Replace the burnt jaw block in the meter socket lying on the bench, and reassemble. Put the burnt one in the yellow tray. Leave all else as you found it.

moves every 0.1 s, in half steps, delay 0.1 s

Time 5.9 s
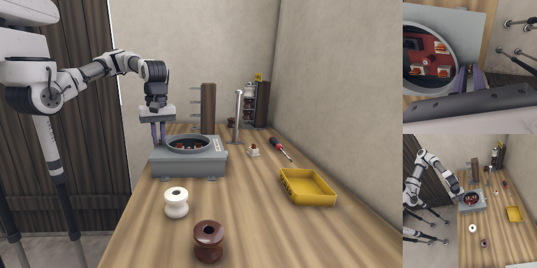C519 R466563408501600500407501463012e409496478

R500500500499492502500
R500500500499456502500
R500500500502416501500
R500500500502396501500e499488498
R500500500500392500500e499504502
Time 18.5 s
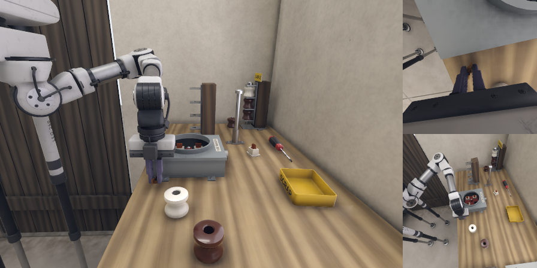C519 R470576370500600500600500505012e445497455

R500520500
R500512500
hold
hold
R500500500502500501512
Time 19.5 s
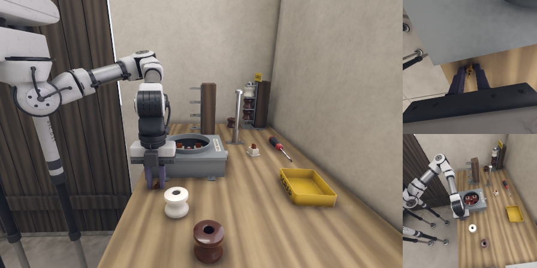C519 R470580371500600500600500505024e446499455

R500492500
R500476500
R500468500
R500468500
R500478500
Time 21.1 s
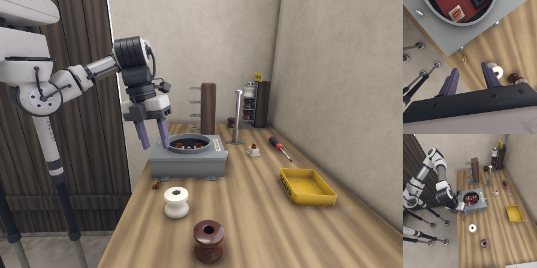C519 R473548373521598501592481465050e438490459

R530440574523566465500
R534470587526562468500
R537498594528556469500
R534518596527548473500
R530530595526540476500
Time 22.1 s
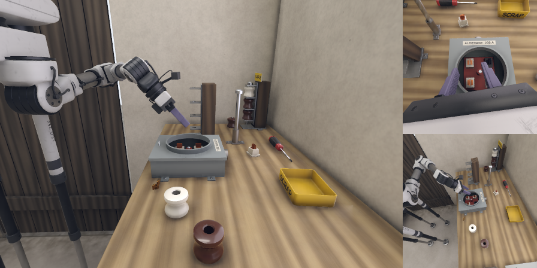C519 R489548420568574503517488402050e393510485

R520526560521520485500
R511514534513510491500
hold
hold
hold
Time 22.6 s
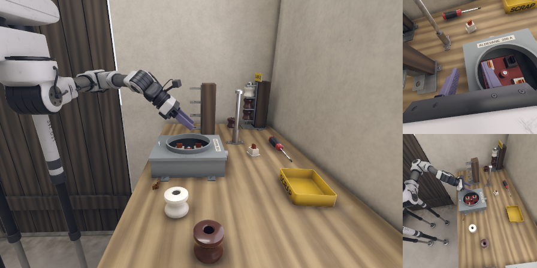C519 R493553430574567504505501400050e380517487

R500500500
R500502500
R499508502498500499500
R499518502
R500534500
R501544498e499522502
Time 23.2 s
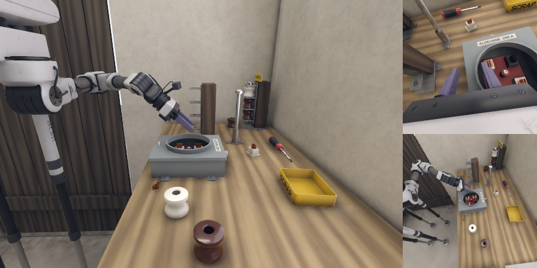C519 R493555431574567504505500400050e380518487

R500540500
R498528499
R498514499
hold
hold
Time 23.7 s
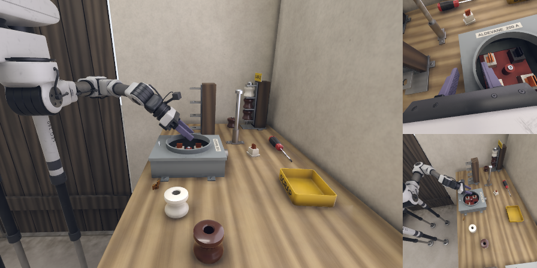C519 R493563430574567503505500400050e380523487

R500500500500500500460
R500500500500500500460
R500500500500500500460
hold
R500500500500500500460
R500500500500500500469
R500498500
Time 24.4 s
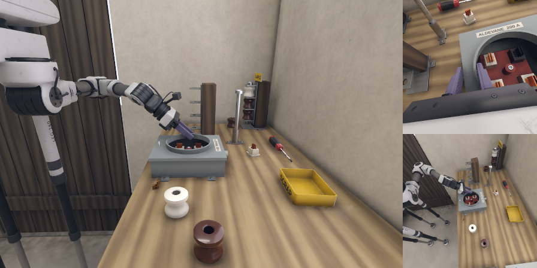C519 R493563430574567504505500400031e380524487

R500488500
R500478500
R501474498
R500476500496500499500
R500484500
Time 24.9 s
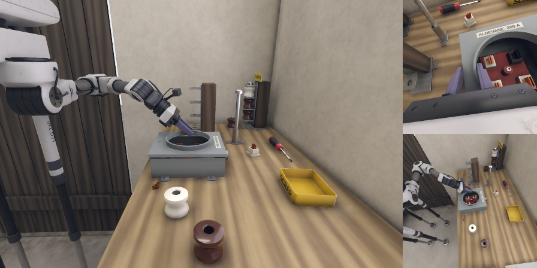C519 R493559430574567504505501400031e380521487

R500490500
hold
hold
hold
R501470498
R505446491
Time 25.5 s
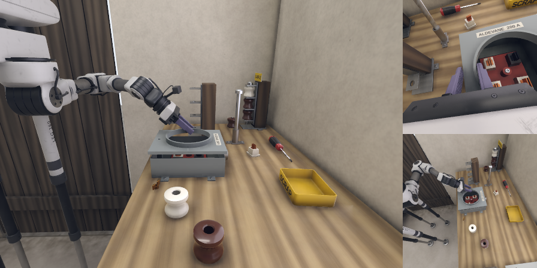C519 R493558430574567504505500400031e380520487

R520448466e545460497
R541464439
R554476418
R558484409
R559486407
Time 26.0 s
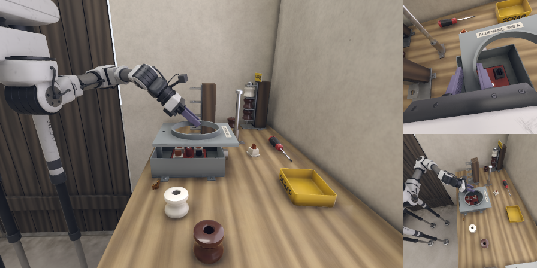C519 R501547419574567504505500400031e397511485

R561486408e620478448
R561484406
R560484405
R559486407
R561486408
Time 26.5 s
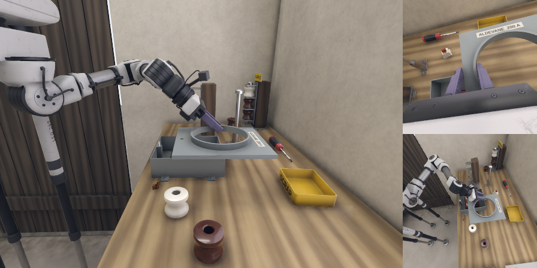C519 R517544393574567504505500400031e430506471

R561486408
R561486406
R561488408498500499500
R561494408
R561506408
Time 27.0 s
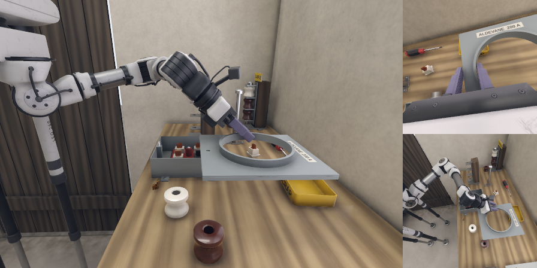C519 R534541368574567504506500400031e453504448

R560522411
R553546420
R545568432
R533588451e524542447
R522598469
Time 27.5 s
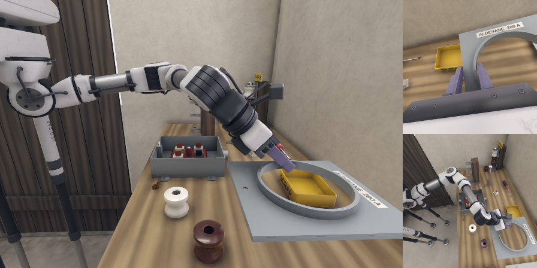C519 R548550345574567504506500400031e466510424

R511592484498502499500
R503576497
R501542502
hold
hold
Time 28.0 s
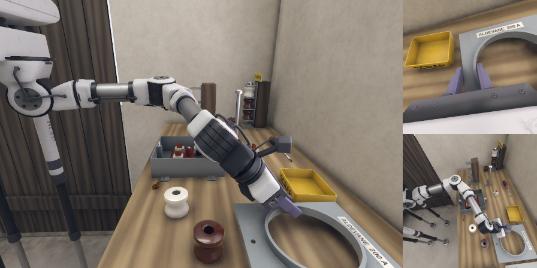C519 R552571340574567504505500400031e468520418

hold
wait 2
R499514502
R499530502
R499532502
R498520499
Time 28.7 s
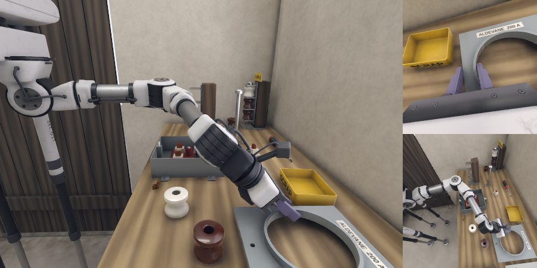C519 R552575341574567504505501400031e468522419

R498510499498500499500
hold
hold
R500502500502500501517
hold
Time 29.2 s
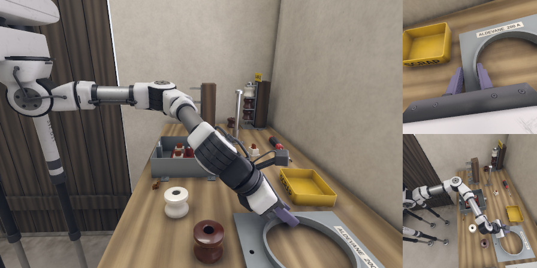C519 R552578341574567504505500400031e468524418

hold
hold
hold
hold
R500488500
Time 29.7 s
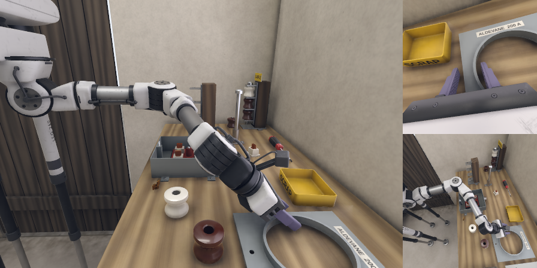C519 R552578341574567505505501400048e468524418

R500466500
R500452500
R500452500
R500466500
R500486500
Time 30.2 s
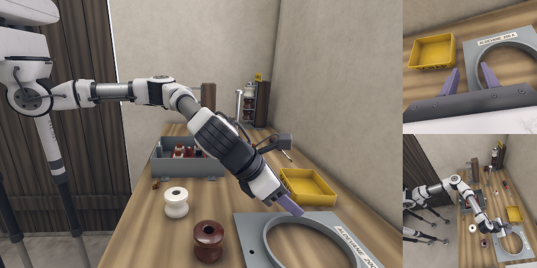C519 R552570341574567505505501400048e468520419

hold
hold
B504500500
B516500500
B533500500
B545500500
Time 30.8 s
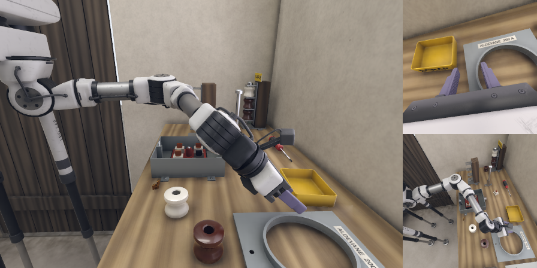C519 R553567341574567505505501400048e471519419

B548500500
B542500500
B529500500
hold
hold
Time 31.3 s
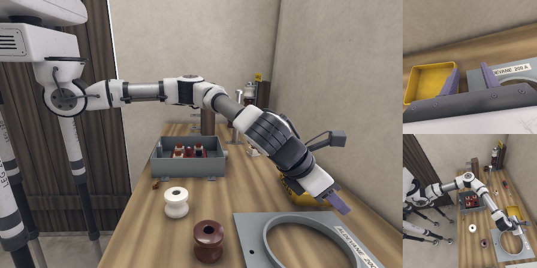C519 R577568342574567505505501400048e493519420

hold
hold
hold
hold
hold
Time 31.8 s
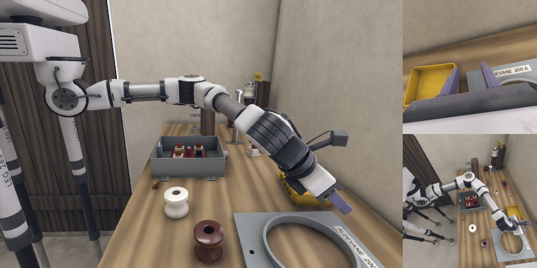C519 R576568342574567505505501400048e492519420

hold
R503500505500498500504
R510488530497492503500
R518476558495484509500
R527468579495478511500
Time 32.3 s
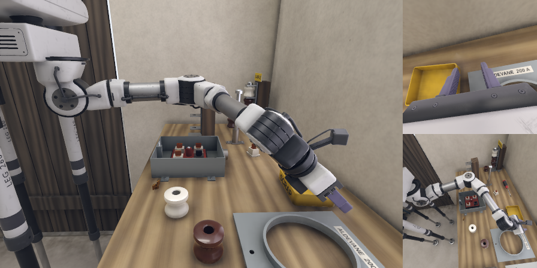C519 R577567344573568506508500400048e492519421

R529464590493474510500
R530464595493472510500
R532464597495470511500
R530466596495470511500
R525470599495468509500
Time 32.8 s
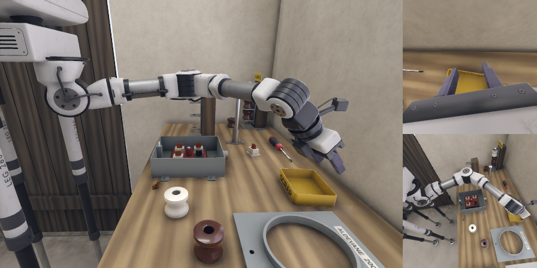C519 R585558368563576518531497405052e490514427

R520478602498468508500
R517482603498468506500
R514488606498466506500
R507496609499466504500
R501504609501466502500
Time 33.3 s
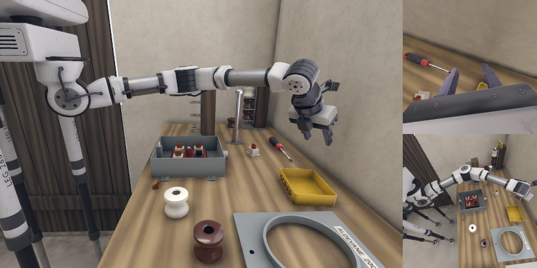C519 R590552396550581532559497419052e489511430

R497510610503466503500
R493516607503466503500
R488522605504468501500
R484528604504468499500
R482532603504470499500
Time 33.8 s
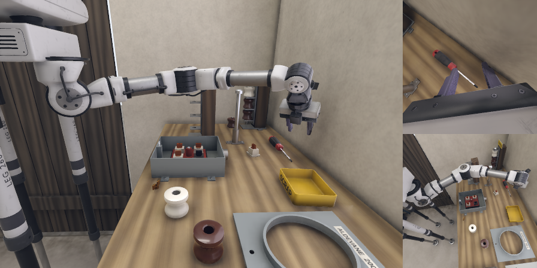C519 R589555425535581547581499441052e487512435

R480534601507470498500
R479534598507470498500
R483528585507474498500
R486520567505480497500
R492512535502490499500
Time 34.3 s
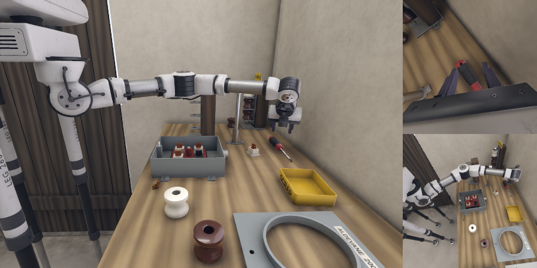C519 R584564451522578559594500465052e484517441

hold
hold
hold
hold
R492510498
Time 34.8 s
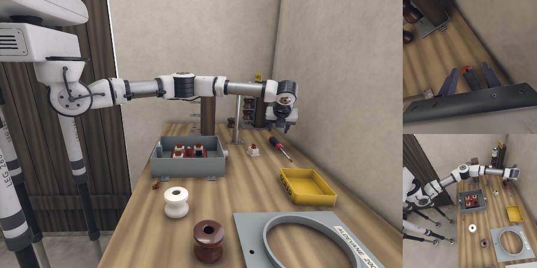C519 R583565456519577561595500470052e484518442

R485520495
R486534498502500499500
R496542501
R500544500500500500500
R500538500
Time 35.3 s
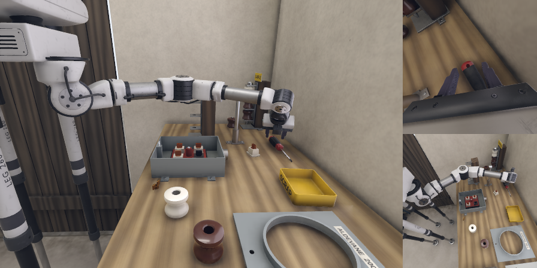C519 R581573455520576562595500469052e482521444

R500528500
R500522500
hold
R501504498
R501500498500500500460
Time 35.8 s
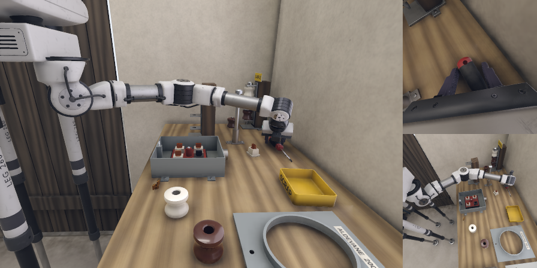C519 R581579455520576562595500469052e483524444

R500500500500500500460
R500500500500500500460
R500500500500500500460
R499500502500500500490
R500500500500500500490
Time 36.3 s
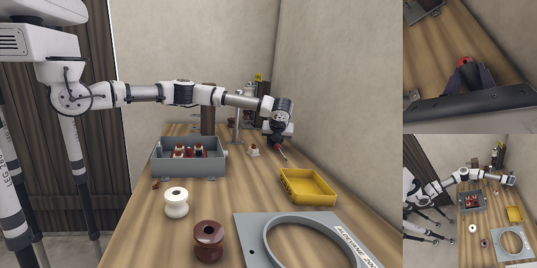C519 R581579455520576562595500469037e483524444

R500500500500500500490
R500500500
hold
hold
hold
hold
R500500500500500500510
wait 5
R500500500498494499500
R498500501498486501500
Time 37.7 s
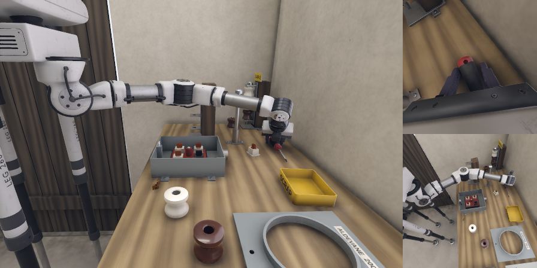C519 R581579455520576562595500469047e483524444

R497500503499478502500
R497500503500476500500
R499500502500476500500
R499500504500478500500
R498500501500484500500
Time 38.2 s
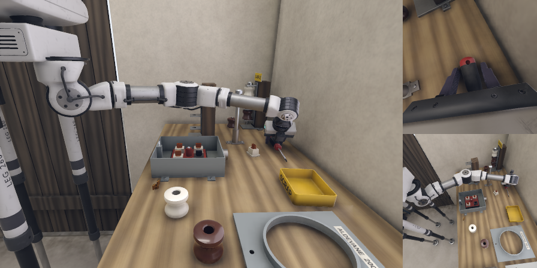C519 R580579456508577563599500487047e487525435

R498500501500492500500
hold
hold
R501500498502500501460
R500500500500500500460
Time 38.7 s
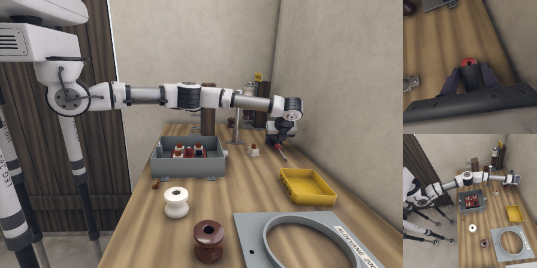C519 R580579456503577564600500495047e489526431

R500500500500500500460
hold
hold
R500500500500500500460
R500500500500500500467
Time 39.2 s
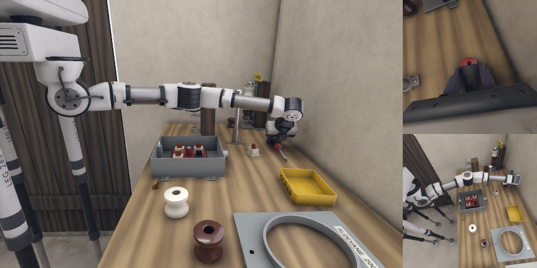C519 R580579456503577564600500495033e489526431

hold
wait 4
R501476498
R501450496500502500500
R501438484501510498500
R501442467501516498500
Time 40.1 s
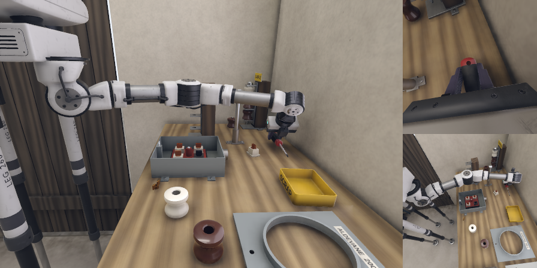C519 R580572455504577564600500494032e489523431

R504448457503522497500
R504454451503526497500
R505456449503526497500
R505456449505526497500
R505456449507526496500
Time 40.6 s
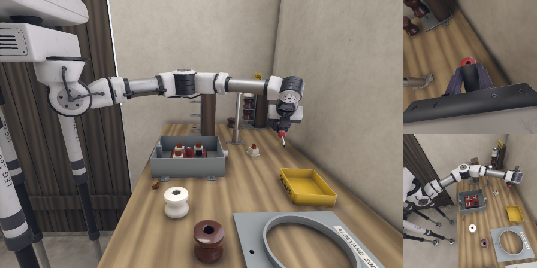C519 R581559443521574564596497472032e485515439

R505458449507526496500
R504460451507524496500
R504464451507524496500
R504468453509524497500
R504476457511524497500
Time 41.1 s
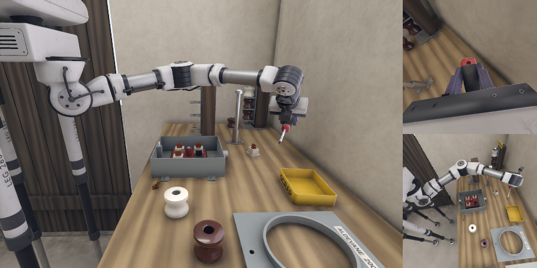C519 R582548429539568562586497450032e483508441

R503490468511522497500
R502502478509518497500
R501506490507510498500
R501502496502504501500
hold
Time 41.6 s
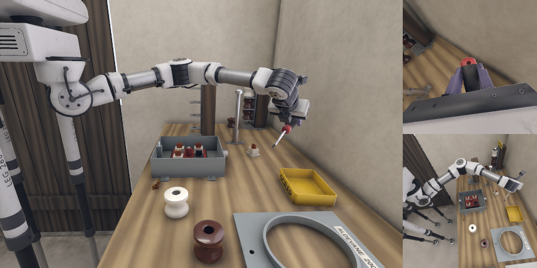C519 R583547423550561561578500437032e482506442

hold
B499500500
B490500500
B475500500
B461500501
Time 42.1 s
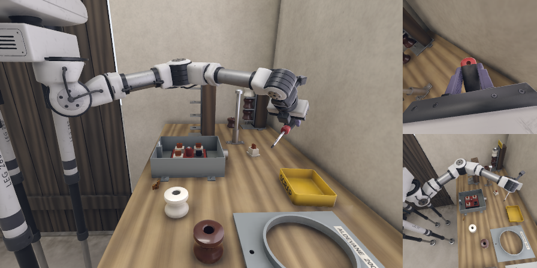C519 R581547423549562561577500437032e481506442

B453500501
B454500501
B464500500
R502504501 B481500500
hold
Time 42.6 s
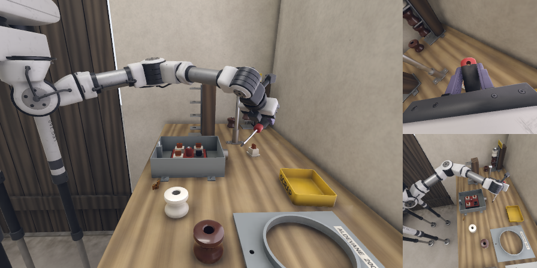C519 R558546423550562561577500437032e459506442

hold
hold
R498496499
hold
hold
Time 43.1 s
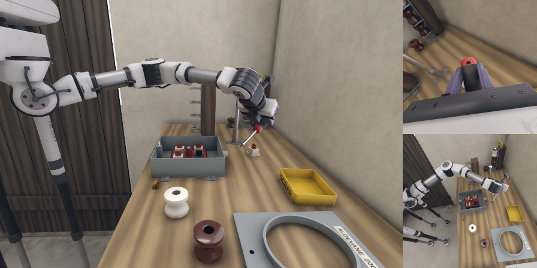C519 R559546423550562561578500437032e458506442

hold
hold
R502496501499510498500
R503494503497522497500
R505492506497526495500
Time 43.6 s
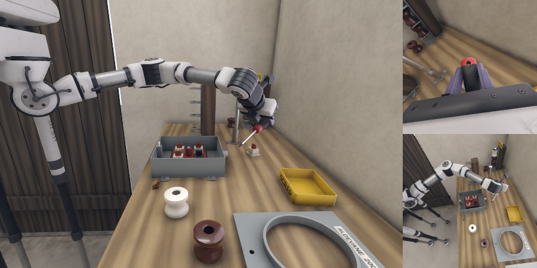C519 R559546423553562558574499433032e457506443

R505492504497526495500
R506492502500526494500
R505490504500526492500
R503490503500526492500
R503492503500526492500
